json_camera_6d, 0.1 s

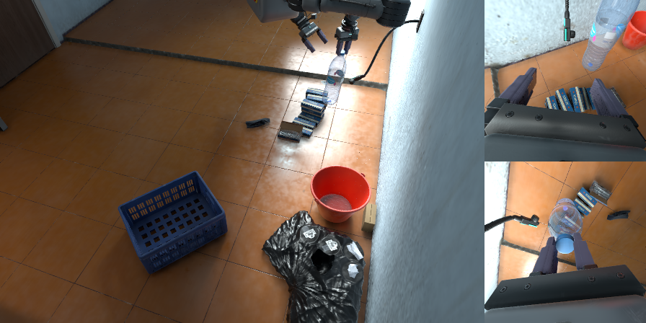R 485 -534 1618, 1 61 80, -96 23 -16, 30. L 427 -645 1852, 61 79 4, -75 59 -31, 94. Base. Camera 1398, -5 -67 -74
{"right": {"position": [0.485, -0.534, 1.618], "rotation": [0.284, 0.762, -0.583, -0.959, 0.232, -0.164], "gripper": 0.030}, "left": {"position": [0.427, -0.645, 1.852], "rotation": [0.264, -0.160, -0.951, -0.749, 0.587, -0.307], "gripper": 0.094}, "base": [0.000, 0.000, 0.000]}

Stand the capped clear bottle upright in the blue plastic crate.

{"right": {"position": [0.485, -0.520, 1.598], "rotation": [0.348, 0.697, -0.627, -0.937, 0.282, -0.206], "gripper": 0.000}, "left": {"position": [0.427, -0.644, 1.851], "rotation": [0.264, -0.160, -0.951, -0.749, 0.587, -0.307], "gripper": 0.094}, "base": [0.000, 0.000, 0.000]}
